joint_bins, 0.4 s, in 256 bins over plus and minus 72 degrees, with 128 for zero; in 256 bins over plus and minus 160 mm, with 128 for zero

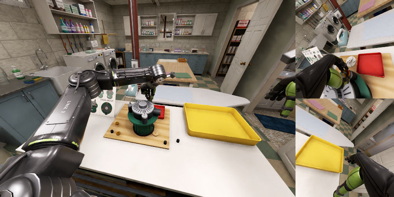R joints 119 44 -93 84 -96 81 -137, 578 -239 1209, -1 0 -100, 100 -4 -1, 96, tips 15 -12 123, 21 106 124, 4 106 125, -13 107 122, -28 104 102. L joints 107 38 -101 86 67 -97 97, 580 279 1078, -1 0 -100, -59 -81 1, 16, tips 14 -32 124, 23 -64 125, 6 -62 124, -10 -42 57, -22 -41 51. Torso joints 435. Base. Camera 102 41 1424, 74 39 -55, 47 -88 0

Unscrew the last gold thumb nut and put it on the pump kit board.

128 128 128 128 128 128 128 255 128 128 128 128 128 128 128 128 128 128 128 128 128 128 128 134 96 100 75 168 106 182 5 128 128 128 128 128 128 128 128 128 127 127 127 128 128 128 128 128 128 128
